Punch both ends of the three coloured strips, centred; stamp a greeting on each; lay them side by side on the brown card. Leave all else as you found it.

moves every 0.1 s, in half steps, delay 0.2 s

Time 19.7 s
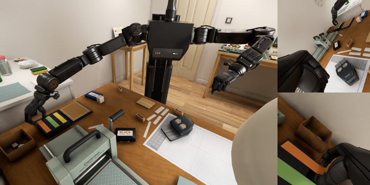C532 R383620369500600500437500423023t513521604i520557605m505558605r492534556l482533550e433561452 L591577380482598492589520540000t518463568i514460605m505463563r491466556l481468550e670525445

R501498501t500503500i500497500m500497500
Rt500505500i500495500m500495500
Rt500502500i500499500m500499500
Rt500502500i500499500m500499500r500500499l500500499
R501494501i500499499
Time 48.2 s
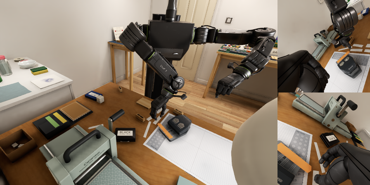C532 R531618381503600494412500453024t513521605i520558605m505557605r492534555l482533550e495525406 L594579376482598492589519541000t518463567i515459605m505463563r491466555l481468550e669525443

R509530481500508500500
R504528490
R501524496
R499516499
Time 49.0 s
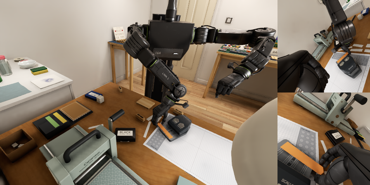C532 R533626376503600494409500458023t513521605i520557605m505557605r492534555l482533550e499533405 L594579376482598492589519541000t518463567i515459605m505463563r491466555l481468550e669525443

R500496500500498500500t500503499i500499499m500498499r500500499l501500499
R497480492500490500500
R493464478501474501500e489462501
R485462454503446503500i500499500e469456502
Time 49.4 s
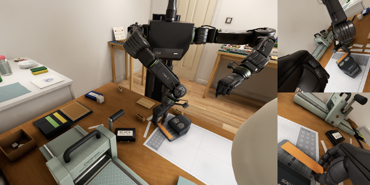C532 R533625376503600494410500457018t513523605i520554605m505554605r492534555l482533550e499533405 L594579376482598492589519541000t518463567i515459605m505463563r491466555l481468550e669525443

R481472432507418504500e444478503
R476484419506398505500e417506506
R476490419505390507500e399526511
R476494428502388504500
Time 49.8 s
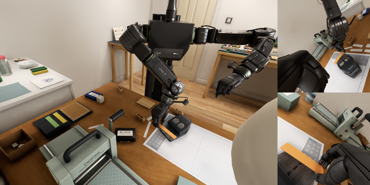C532 R532620368503600498428500430018t513523605i520554605m506554605r492534554l483533549e495527406 L594579376482598492589519541000t518463567i515459605m505463563r491466555l481468550e669525443

R478496437500388503500e398540524 Le497496494
R483500447499390501500e407540529 Le500506500
R485502457497394500500e428536524
R487504467499404499500e450522520
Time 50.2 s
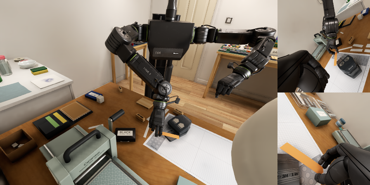C532 R528619356500600502485502401018t513523605i520554605m506554605r492534554l483533549e479531408 L594579376482598492589519541000t518463567i515459605m505463563r491466555l481468550e669525443

R490500472497420497500e470514513
R493500483497448497500e486510506
R497498492497474497500e496506502
Re500504500
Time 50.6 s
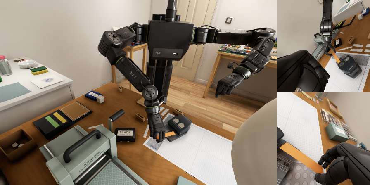C532 R526620350499600501538501407018t513523605i520554605m506554605r492534554l483533549e469535411 L594579376482598492589519541000t518463567i515459605m505463563r491466555l481468550e669526444

hold
R499498501
hold
R499506501
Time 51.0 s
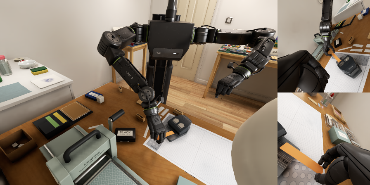C532 R526620349500600500544500410018t513523605i520554605m506554605r492534554l483533549e468536412 L594579376482598492589519541000t518463567i515459605m505463563r491466555l481468550e669526444

R500516503
R503526506
R503530506
R503526506
R502514504
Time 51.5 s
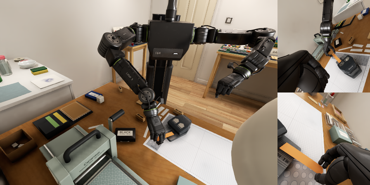C532 R526622349500600500544500410018t513523605i520554605m506554605r492534554l483533549e468538412 L594579376482598492589519541000t518463567i515459605m505463563r491466555l481468550e669526444

hold
hold
hold
R506498505500498500500 L475510504500498500500
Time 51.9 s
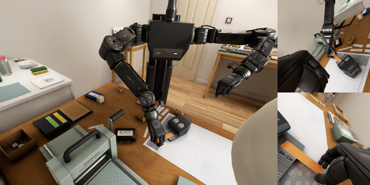C532 R527625349500600500544500410018t513523605i520554605m506554605r492534554l483533549e469540412 L594579376482598492589519541000t518463567i515459605m505463563r491466555l481468550e669526444

R516498509 L448522504500496500500
R526500516 L417536506500494500500
R531500520 L398546505500492500500
R532502521 L394560507500490500500
R534500522 L401574508500492500500e429500423
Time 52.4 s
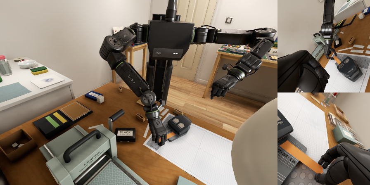C532 R529625350500600500545500410018t513523605i520554605m506554605r492534554l483533549e470541411 L588582376483598492588519543000t518463567i515459605m505463563r491466555l481468550e666525439

R528502520e515506495 L423592508499494501500e441532437
R523500516 L444604509499496501500
R515498511 L468598506
R507500507 L485584505
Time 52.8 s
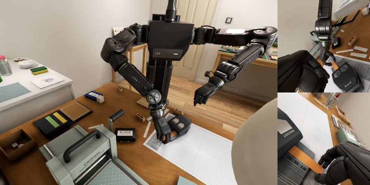C532 R535626354500600500545500410018t513523605i520554605m506554605r492534554l483533549e471542411 L571595377484598492586518547000t518463567i515459605m505463563r491466555l481468550e656525427

Rt500502500i499500500m500499500 L494552503
Rt500499500i500502500m500502500r500500501
Rt500498500i500503500m500503500l500500501
Ri500503500m500503500
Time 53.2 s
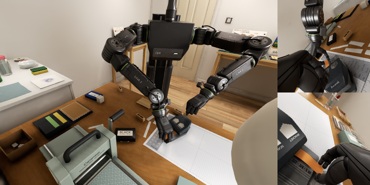C532 R537626354500600500545500410019t513523605i520554605m506554605r492534554l483533549e472542411 L567609377483598491586519548000t518463567i515459605m505463563r491466555l481468550e652536424

hold
hold
hold
L503512503
L504524504
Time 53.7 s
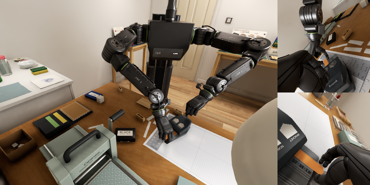C532 R537626355500600500545500410024t513521605i520557605m506558605r492534555l482533550e472542411 L567610377483598491586519548000t518463567i515459605m505463563r491466555l481468550e652537424

L504534504
L503534506
L503534506
L503536506
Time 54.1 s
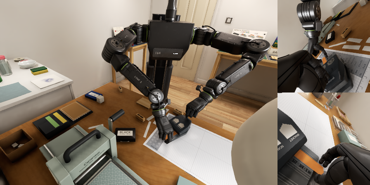C532 R537626355500600500545500410024t513521605i520557605m506558605r492534555l482533550e472542411 L568613377483598491586520548000t518463567i515460604m505463563r491466555l481468550e652539424

L503538506
L503542506i499498501
L503542506
Li499497501
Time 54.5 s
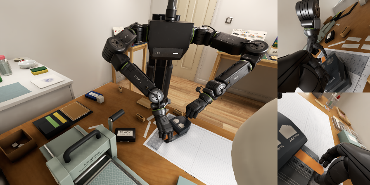C532 R537626355500600500545500410024t513521605i520557605m506558605r492534555l482533550e472542411 L568615377482598490585521548000t518463567i515461604m505463563r491466555l481468550e652541424

hold
L502514504
Li499494502
Li499493502
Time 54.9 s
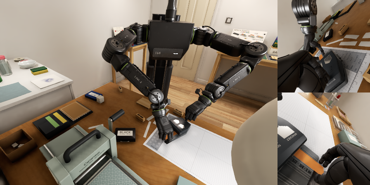C532 R537626355500600500545500410024t513521605i520557605m506558605r492534555l482533550e472542411 L568619378482598490585520548000t518463567i515463603m505463563r491466555l481468550e652543424

L499502501
L497480500i499494502
Rt500505500i500495500m500494500 L494456500
L493440499i499493502e500456494
Rt500503500i500498500m500498500 L496426499i498493502e501444496
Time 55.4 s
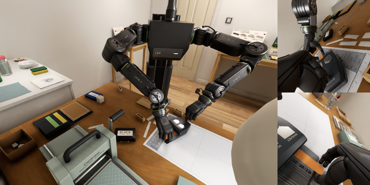C532 R537626355500600500545500410024t513521605i520557605m506558605r492534555l482533550e472542411 L568618378483598491586520548000t518463567i515463604m505463563r491466555l481468550e652542424

Rt500504499m500498499l500500499e500502500 L500406500e506426503
Ri500499500r500500499 L520392505i500501500e522418520
L553392510e546436547
R490498499 L583402513i501504499e565460572
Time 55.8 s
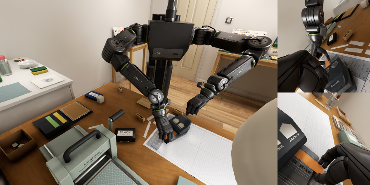C532 R537626354500600500545500410019t513523605i520555605m506555606r492534555l482533550e472542411 L568603377483598491586519548000t518463567i514456606m505463563r491466555l481468550e654530425

R474500487 L601410516500500500500
R458496478 L601422516
R448488472 L589434515501500499500
R451468477e483466504 L564452512
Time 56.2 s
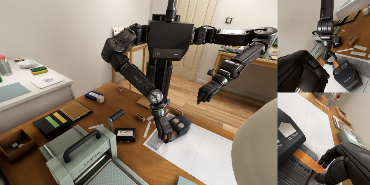C532 R535626354500600500545500410019t513523605i520554606m506555606r492534554l482533549e471542411 L579589378483598490585520548000t518463567i515459605m505463563r491466555l481468550e663524435

R455440487500502500500e475448507 L536472508
R451424507500508500500e456442516
R434428535500516500500e428450535
R412442558500526500500e406464553
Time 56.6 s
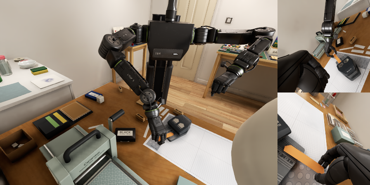C532 R527621349500600500544500410019t513523605i520554606m506555606r492534554l482533549e468537412 L592580380483598490585519548000t518463567i515460605m505463563r491466555l481468550e670525446

R401454575500530500500e397478566
R394462582500534500500e401482575 Le495494493
R392464584500534500500 L499500501
R392466581501534501500
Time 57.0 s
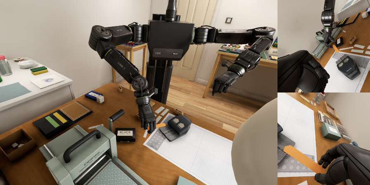C532 R514611357500600500533500406019t513523605i520554606m506555606r492534554l482533549e453530419 L592579380484598491585519548000t518463567i515460605m505463563r491466555l481468550e670524446

R391466579501534501500
R388468574503534500500
R383470570503534500500
R377474562501534501500
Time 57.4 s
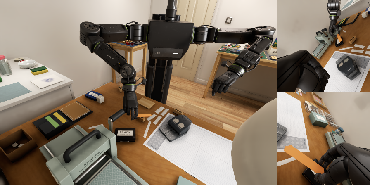C532 R496605370500600499514499401019t513523605i520554606m506555606r492534554l482533549e437528434 L592579380484598491585519548000t518463567i515460605m505463563r491466555l481468550e670524446

R373478555501534501500
R369482544501534501500
R367484537500534500500
R364488528500532500500
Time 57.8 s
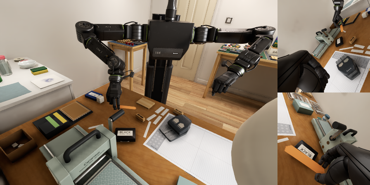C532 R476600380500600500494500400019t513523605i520554606m506555606r492534554l482533549e426530454 L592579380484598491585519548000t518463567i515460605m505463563r491466555l481468550e670524446

R364490520500532500500
R363494511501530501500
R363498503500530503500
R363500500500528503500
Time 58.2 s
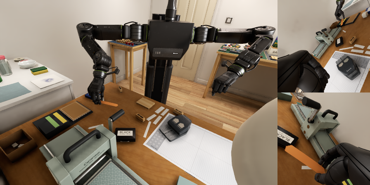C532 R453598385501600500476500403019t513523605i520554606m506555606r492534554l482533549e422532471 L592579380484598491585519548000t518463567i515460605m505463563r491466555l481468550e670524446

R362502497499528501500
R362500497500528500500
R364500496499528501500
R362500494500528503500
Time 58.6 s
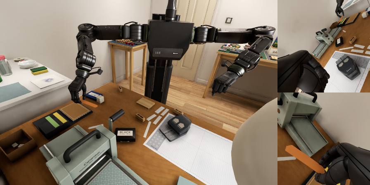C532 R430598385500600500460500408019t513523605i520554606m506555606r492534554l482533549e421534478 L592579380484598491585519548000t518463567i515460605m505463563r491466555l481468550e670524446

R364500496500528503500
R374500494500526503500
R394498496499522501500
R425500497499516501500
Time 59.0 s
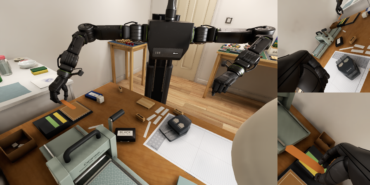C532 R406598384501600500445501416019t513523605i520554606m506555606r492534554l482533549e421533477 L592579380484598491585519548000t518463567i515460605m505463563r491466555l481468550e670524446

R459498498
R484498499
hold
hold
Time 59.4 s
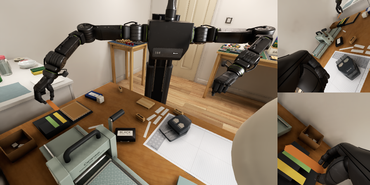C532 R391598384501600500437500422019t513523605i520554606m506555606r492534554l482533549e421533473 L592579380484598491585519548000t518463567i515460605m505463563r491466555l481468550e670524446

hold
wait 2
R504498501 L504500501
hold
hold
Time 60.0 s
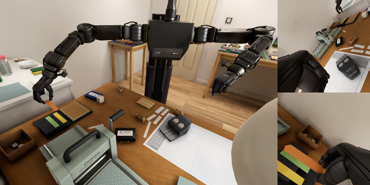C532 R391598383500600500437500423019t513523605i520554606m506555606r492534554l482533549e421533473 L592579380484598491585519548000t518463567i515460605m505463563r491466555l481468550e670524446

R503498503
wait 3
R488520481
R475544459
R463568437500498500500
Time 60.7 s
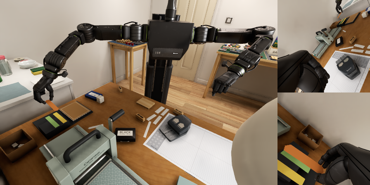C532 R391599383500600500437500423019t513523605i520554606m506555606r492534554l482533549e421533473 L592580380484598491585519548000t518463567i515460605m505463563r491466555l481468550e670524446

R458580427
R466574439500498503500
R478564461
R489552482
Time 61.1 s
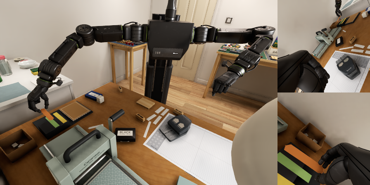C532 R386608375501600501437501422019t513523605i520554606m506555606r492534554l482533549e425535458 L592580380484598491585519549000t518463567i515460605m505463563r491466555l481468550e670524446

R497544494
R500530500
hold
Rt500502499i500500499m499499499
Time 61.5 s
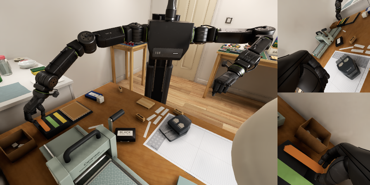C532 R383619370500600501438501422019t513523605i520554606m506555606r492534554l482533549e430542447 L592580380484598491585519548000t518463567i515460605m505463563r491466555l481468550e670524446

R501498501t500499500i500502500m500501500r499500501
Rt500498500i500503500m500503500l500500501
Rt500498500r500500501
hold
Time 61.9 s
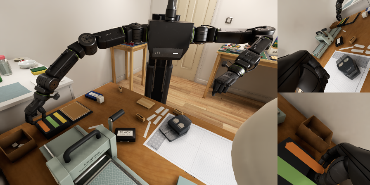C532 R383621369500600500438500422019t513523604i520555605m505555605r492534555l482533549e431544446 L592580380484598491585519548000t518463567i515460605m505463563r491466555l481468550e670524446

R501494501
R502478504
R503462508
R509456532
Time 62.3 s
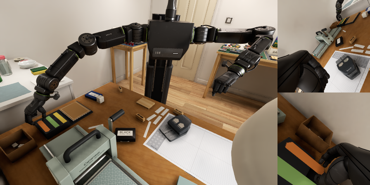C532 R383621369500600500438500422024t513521605i520557606m506558606r492534555l482533550e431544446 L592580380484598491585519548000t518463567i515460605m505463563r491466555l481468550e670524446

R514462556499502499500
R518474567
R517484561
R512492540500502500500
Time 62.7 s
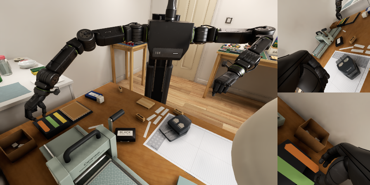C532 R384615373499600500437500422024t513521605i520557606m506558606r492534555l482533550e427538453 L592580380484598491585519548000t518463567i515460605m505463563r491466555l481468550e670524446

hold
R505500507
hold
hold
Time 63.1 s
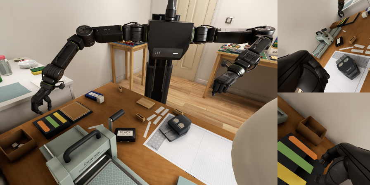C532 R386613381500600500436499423024t513521605i520557606m506558606r492534555l482533550e423536463 L592579380484598491585519548000t518463567i515460605m505463563r491466555l481468550e670524446

hold
hold
R508510491
R516522482
R519530479e511508458
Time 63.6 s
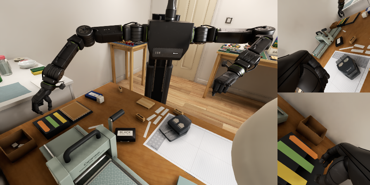C532 R386613381500600500436500423024t513521605i520557606m506558606r492534555l482533550e423536463 L592580380484598491585519548000t518463567i515460605m505463563r491466555l481468550e670524446

R515528484500500500500
R509524490
R506520497
R504514501
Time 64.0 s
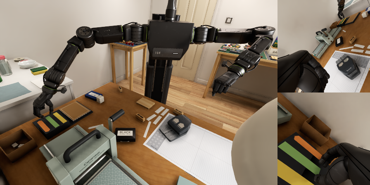C532 R388618378500600500436500423024t513521605i520557606m506558606r492534555l482533550e425537458 L592580380484598491585519548000t518463567i515460605m505463563r491466555l481468550e670524446

hold
R501500501
hold
Rt500504500i500496500m500496500
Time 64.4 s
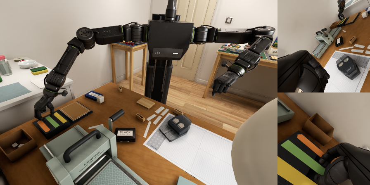C532 R389621377500600500436500423024t513521605i520557606m506558606r492534555l482533550e426538456 L592580380484598491585519548000t518463567i515460605m505463563r491466555l481468550e670524446

Rt500502500i500499500m500498500
Rt500502500i500499500r500500499l500500499
Rt500502500i500499500m500499500r499500500l501500500
R503494503i500498500
R504474504m500498499r500500499
R512450508500498500500i500498499m500497499l500500499
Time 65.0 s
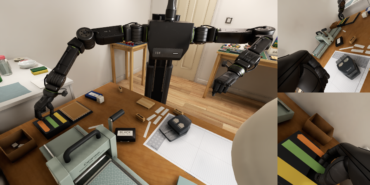C532 R389621377500600500436500423019t513524605i520555606m506556606r491534555l482533550e426538456 L592580380484598491585519548000t518463567i515460605m505463563r491466555l481468550e670524446

R536430519500494500500t500502499
R565422532500490500500
R591422542500488500500
R607426545500484500500
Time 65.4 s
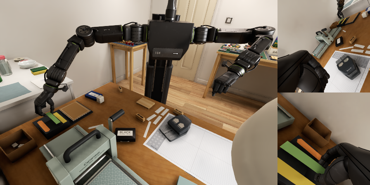C532 R392613379500600500438500422019t513523605i520554605m506554605r492534554l482533549e424536461 L592580380484598491585519548000t518463567i515460605m505463563r491466555l481468550e670524446

R622440540501480499500
R632454530501476499500
R638468520501472499500
R642478512501470499500
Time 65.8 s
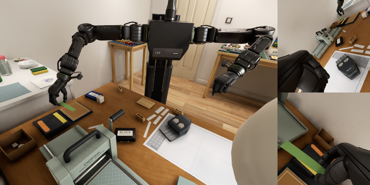C532 R412601386499600500447500415019t513523604i520554605m506554605r492534554l482533549e421534478 L592580380484598491585519548000t518463567i515460605m505463563r491466555l481468550e670524446

R645486509501468499500
R646488505500468497500
R646488502500468497500
R644488498500468497500
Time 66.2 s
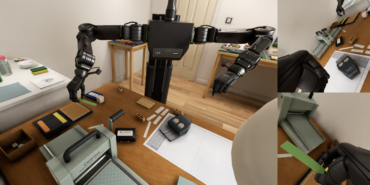C532 R433598387499600500460500408019t513523604i520554605m506554605r492534554l482533549e421533479 L592580380484598491585519548000t518463567i515460605m505463563r491466555l481468550e670524446

R644488492501466499500
R644490487501466499500e510490420
R642490477501464499500e518486406
R640490470500464500500e526484394
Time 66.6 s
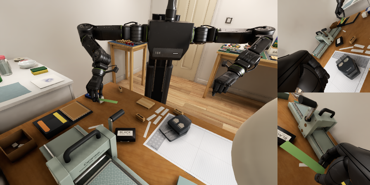C532 R457596387499600500478500402019t513523604i520554605m506554605r492534554l482533549e421533473 L592580380484598491585519548000t518463567i515460605m505463563r491466555l481468550e670524446

R637490462500464500500e537486390
R635490458500464500500e545484387
R632490449500464497500e558486385
R629490441500462497500e566486387
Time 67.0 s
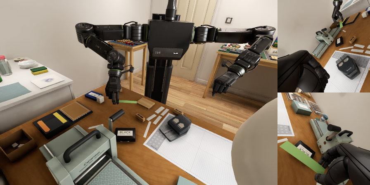C532 R480594381499600500499500400019t513523604i520554605m506554605r492534554l482533549e425531456 L592580380484598491585519548000t518463567i515460605m505463563r491466555l481468550e670524446

R625492435499462499500e572486393
R623492433499462499500
R624492431499462499500
R620492433499464499500
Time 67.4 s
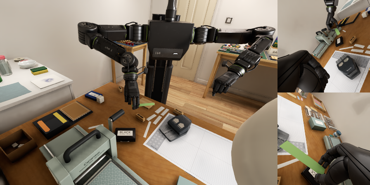C532 R502593371499600501520501402019t513523604i520554605m506554605r492534554l482533549e436528437 L592580380484598491585519548000t518463567i515460605m505463563r491466555l481468550e670524446

R606492439499468499500
R584494452499474499500
R551496470499484499500
hold
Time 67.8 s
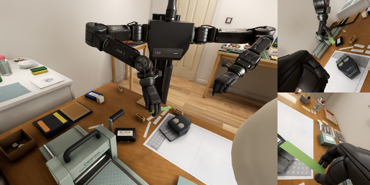C532 R522592360499600501540501408019t513523604i520554605m506554605r492534554l482533549e450527422 L593580380484598491585519548000t518463567i515460605m505463563r491466555l481468550e670524446

R506498497
hold
hold
hold
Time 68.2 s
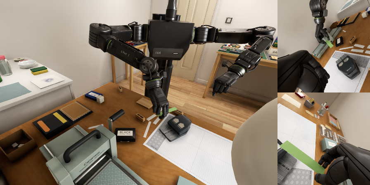C532 R527592357499600500545500410019t513523604i520554605m506554605r492534554l482533549e455527418 L593580380484598491585519548000t518463567i515460605m505463563r491466555l481468550e670524446

hold
R497498503
R494498503
hold
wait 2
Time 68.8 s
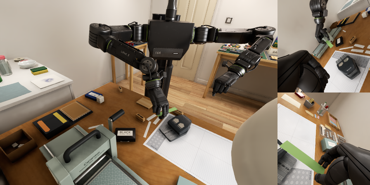C532 R526592357500600500544500410019t513523604i520554605m506554605r492534554l482533549e455528418 L593580380484598491585519548000t518463567i515460605m505463563r491466555l481468550e670524446

hold
R500524494e508508494
R499552486499500501500e521522486
R499586477497500503500e530540481 Le500502500
R500604473499502504500
